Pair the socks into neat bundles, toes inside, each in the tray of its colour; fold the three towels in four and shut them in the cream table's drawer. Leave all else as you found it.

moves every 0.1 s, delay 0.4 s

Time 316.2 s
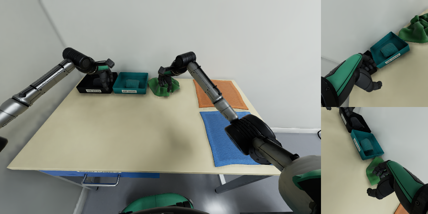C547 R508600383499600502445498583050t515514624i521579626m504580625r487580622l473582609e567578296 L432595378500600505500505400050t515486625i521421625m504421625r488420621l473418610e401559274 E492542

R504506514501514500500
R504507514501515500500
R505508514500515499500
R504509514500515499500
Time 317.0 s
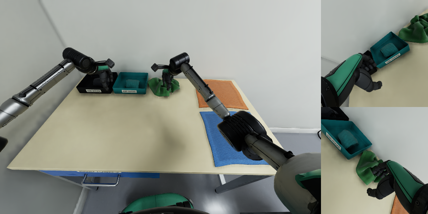C547 R511604393499600502478498598050t515514624i521579626m504580625r487580622l473582609e561576298 L432595378500600505500505400050t515486625i521421625m504421625r488420621l473418610e401559274 E492542

R504518513500511499500
R503514510500508500500
R502510506501506500500
R501505503
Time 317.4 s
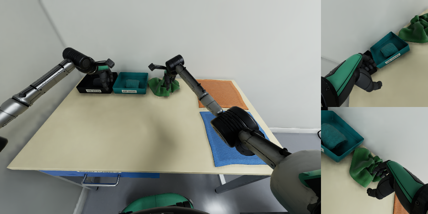C547 R512609399500600502498498600050t515514624i521579626m504580625r487580622l473582609e555573300 L432595378500600505500505400050t515486625i521421625m504421625r488420621l473418610e401559274 E492542

hold
R500500500500500500500
hold
hold
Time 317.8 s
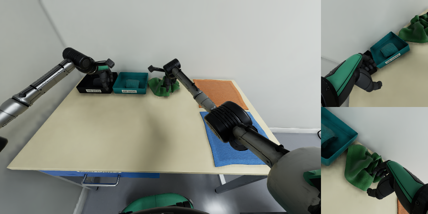C547 R514615403500600501511499599050t515514624i521579626m504580625r487580622l473582609e550570301 L432595378500600505500505400050t515486625i521421625m504421625r488420621l473418610e401559274 E492542

R500500501
R500502502
R499504502
R499506502
R499507502
R499508502
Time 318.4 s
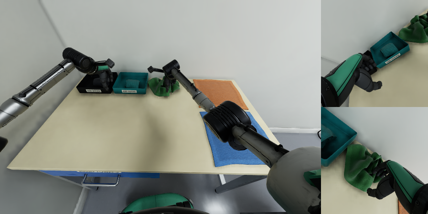C547 R513616404500600502512498599050t515514624i521579626m504580625r487580622l473582609e549569302 L432595378500600505500505400050t515486625i521421625m504421625r488420621l473418610e401559274 E492542

R499510501
R499511500
R500511499
R500510499
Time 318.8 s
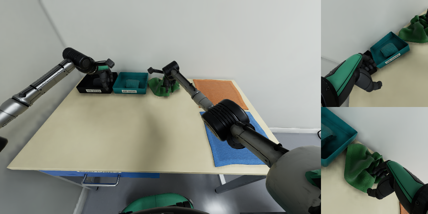C547 R513618405500600502512498599050t515514624i521579626m504580625r487580622l473582609e547568302 L432595378500600505500505400050t515486625i521421625m504421625r488420621l473418610e401559274 E492542

R501508498
R500506497
R499503494
R499502493i500500499
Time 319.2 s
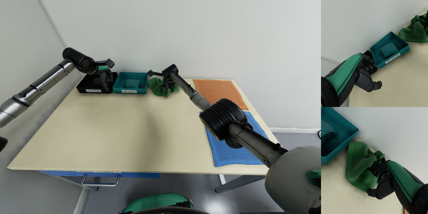C547 R513622405500600502512498599050t515514624i521579626m504580625r487580622l473582609e546568302 L432595378500600505500505400050t515486625i521421625m504421625r488420621l473418610e401559274 E492542

R500501493
R500501494
R499500496
hold
